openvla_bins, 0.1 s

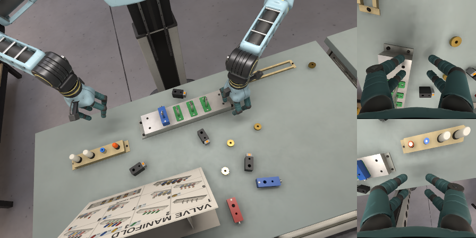R -283 -26 720, 14 43 89, -98 16 7, 35, tips 18 -25 131, 19 25 131, -19 25 131, -19 -25 131. L 204 -57 771, 14 43 89, 45 78 -44, 46, tips 19 31 131, 19 -31 131, -19 -31 131, -19 31 131. Base. Camera 763, -14 -43 -89

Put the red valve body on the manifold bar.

128 128 128 128 128 128 79 128 128 128 128 128 128 128 128 128 128 128 128 128 128 128 128 128 128 104 128 128 128 128 128 128 128 128 128 128 128 128 146 128 128
